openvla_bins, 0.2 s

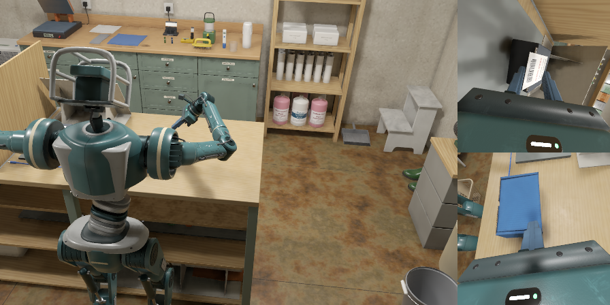R -256 -121 1921, -74 56 38, -5 -60 80, 0. L -866 -88 1982, -26 -7 96, 3 -100 -7, 36. Base. Camera 1156, 3 -83 -56

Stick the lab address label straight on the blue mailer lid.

128 128 128 128 128 128 0 128 128 129 128 128 128 83 128 128 128
